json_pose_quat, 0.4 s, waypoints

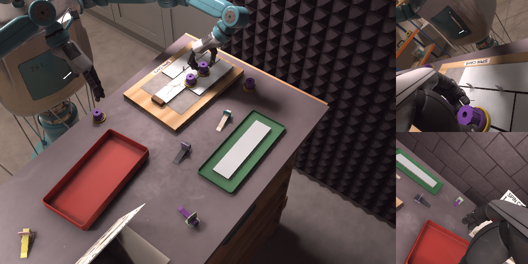R 508 -27 250, 0 0 -100, 100 0 0, 96, tips 15 -12 123, 21 106 124, 4 106 125. L 540 385 70, 0 -1 -100, 55 83 -1, 32, tips 15 -23 124, 24 -70 125, 7 -70 125. Base. Camera 1371 -375 1130, -47 40 -79, 69 73 -3
{"right": {"position": [0.508, -0.027, 0.250], "rotation": [0.000, 0.707, 0.707, 0.000], "gripper": 0.096, "thumb": [0.015, -0.012, 0.123], "index": [0.021, 0.106, 0.124], "middle": [0.004, 0.106, 0.125]}, "left": {"position": [0.540, 0.385, 0.070], "rotation": [0.001, 0.288, 0.958, -0.004], "gripper": 0.032, "thumb": [0.015, -0.023, 0.124], "index": [0.024, -0.070, 0.125], "middle": [0.007, -0.070, 0.125]}, "base": [0.000, 0.000, 0.000]}

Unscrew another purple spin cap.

{"right": {"position": [0.509, -0.027, 0.250]}, "left": {"position": [0.540, 0.385, 0.069], "rotation": [-0.003, 0.377, 0.926, -0.002], "gripper": 0.031, "thumb": [0.015, -0.024, 0.124]}}
